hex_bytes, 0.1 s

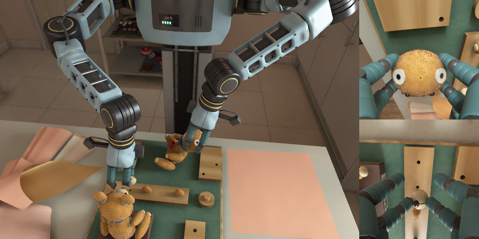R -151 596 445, -11 99 -3, 7 4 100, 36, tips 18 -26 131, 19 26 131, -19 16 130, -19 -15 130. L 42 554 545, -26 97 3, -21 -3 -98, 47, tips 20 31 130, 19 -32 130, -19 -33 131, -19 32 131. Base. Camera 676, 0 66 75, 100 0 0

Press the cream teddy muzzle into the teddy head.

7B085979B8F57396FEAEA800800800800800800800800800800800800800800800800800800B6E800800800800800800800800800800800800800800800
